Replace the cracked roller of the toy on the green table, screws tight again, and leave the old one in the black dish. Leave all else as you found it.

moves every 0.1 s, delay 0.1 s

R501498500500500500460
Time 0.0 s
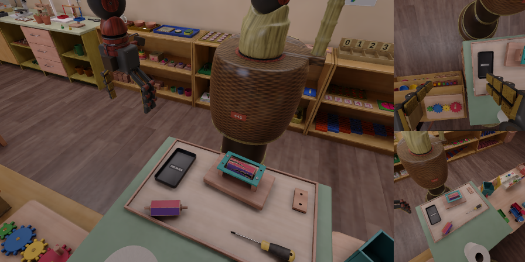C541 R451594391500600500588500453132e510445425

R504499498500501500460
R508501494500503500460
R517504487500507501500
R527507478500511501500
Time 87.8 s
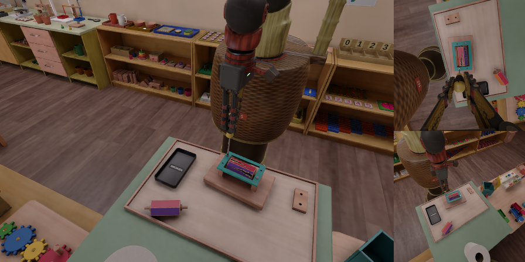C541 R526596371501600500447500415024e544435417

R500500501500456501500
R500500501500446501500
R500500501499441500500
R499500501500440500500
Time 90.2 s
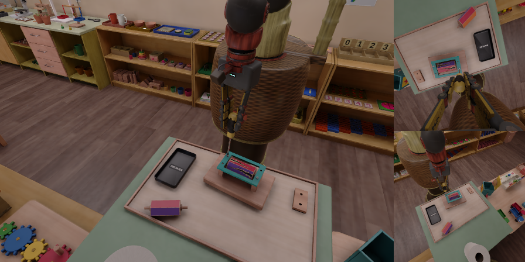C541 R526596371500600500424500565024e545434417

R500496501500499500500
R500493500500503500500
R499493500501524500500
R500496500500547500500
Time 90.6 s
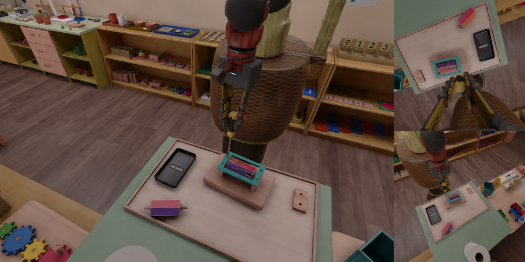C541 R526595371500600500428500569024e545434418

R500499500500559500500
R500499501500562500500
R500498501500562500500
R499498501500562500500
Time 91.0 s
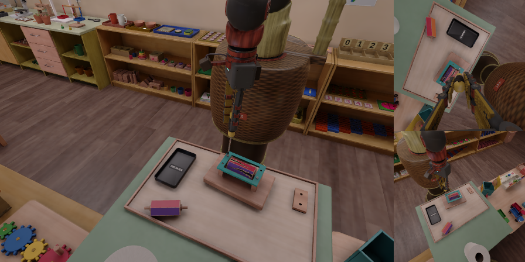C541 R526595371500600500503500600024e545434418

R499499501500562500500
R499499500500562500500
R500498500500561500500
R500498501500561500500
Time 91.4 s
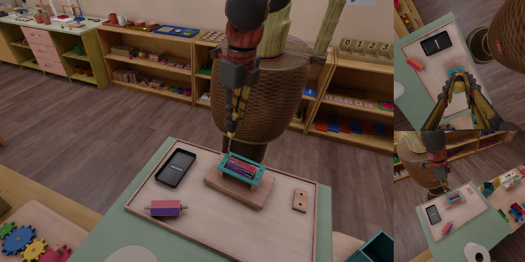C541 R526594371500600500580500560024e545434418

R499499501500562500500
R499499501500562500500
R499498501500562500500
R499498502500562500500
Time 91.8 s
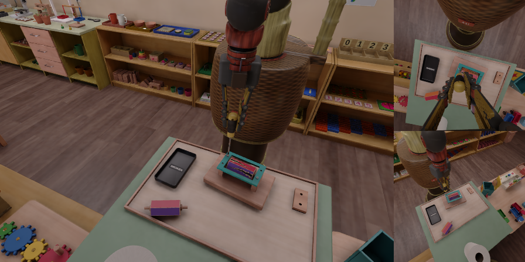C541 R526595370500600500597500475024e545434418

R499498502500562500500
R499499502499562500500
R499499501499562500500
R499499502500562500500
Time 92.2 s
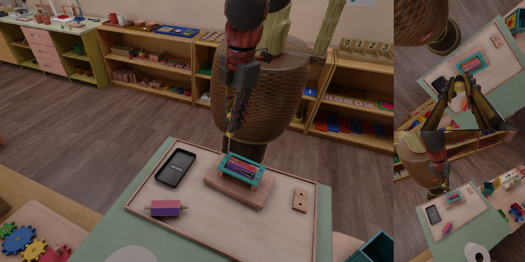C541 R526595371500600500541500409024e545434418

R500498502500562500500
R500499502500562500500
R500500502500562500500
R500501502500557500500
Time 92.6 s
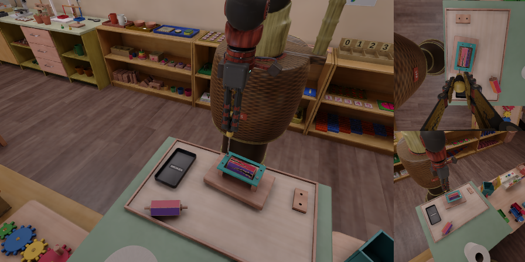C541 R526595371500600500454500411024e545434418

R500502502500534500500
R500503502500508500500
R500501502499490500500
R499499501499482500500
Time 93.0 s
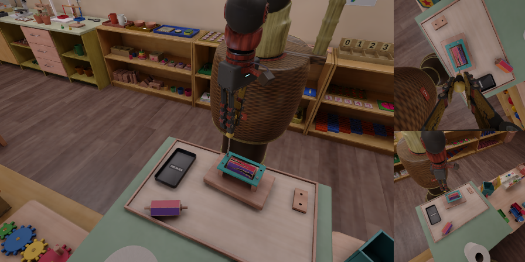C541 R526596371500600500424500435024e544435417

R499499501500479500500
R499499501500478500500
R500499501500474500500
R500499501500467500500
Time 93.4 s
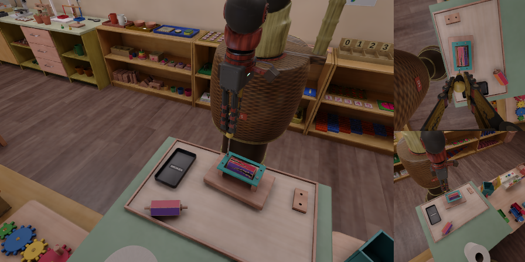C541 R526596371500600500448500415024e544435417

R500499501500456500500
R500499501499447500500
R500499501499442500500
R500499501500441500500
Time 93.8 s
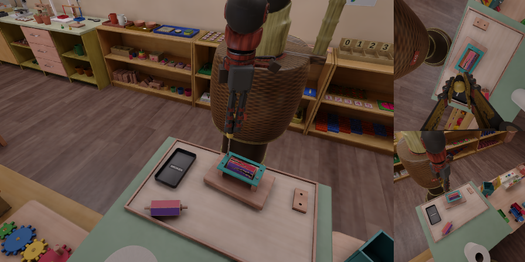C541 R526596371500600500512500401024e544435417

R500499500500441500500
R500499500500441500500
R500499501500441500500
R500499501500441500500
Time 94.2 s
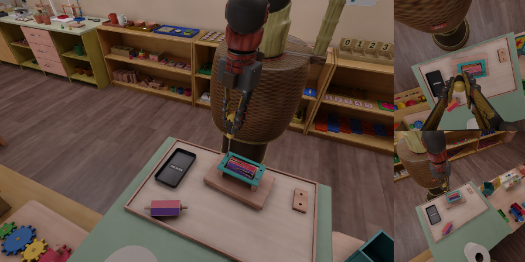C541 R526596371500600500583500444024e544435417

R500499502499441499500
R500499502500441499500
R500499501500441500500
R501499501500440500500
